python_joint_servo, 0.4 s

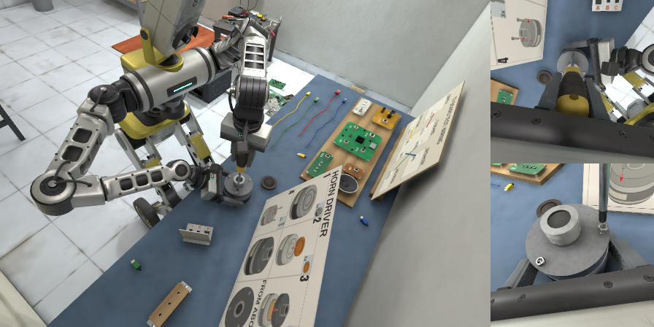R joints 83 55 -101 129 -152 32 58, 440 -51 804, 57 65 -50, 75 -66 0, 92. L joints 133 -15 -125 46 -30 93 162, 462 -79 1001, 0 0 -100, -92 -39 0, 32. Torso joints 238. Base. Camera 749 -440 1538, -39 51 -77, 71 69 10
right.servo_j([1.451, 0.967, -1.770, 2.260, -2.660, 0.551, 1.010])
right.gripper.move(0.092)
left.servo_j([2.323, -0.258, -2.180, 0.807, -0.523, 1.620, 2.822])
left.gripper.move(0.032)
torso.move(0.238)
base.move(0.000, 0.000, 0.000)

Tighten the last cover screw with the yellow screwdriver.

right.servo_j([1.456, 0.968, -1.775, 2.256, -2.652, 0.540, 1.001])
right.gripper.move(0.088)
left.servo_j([2.308, -0.249, -2.175, 0.828, -0.532, 1.602, 2.792])
left.gripper.move(0.018)
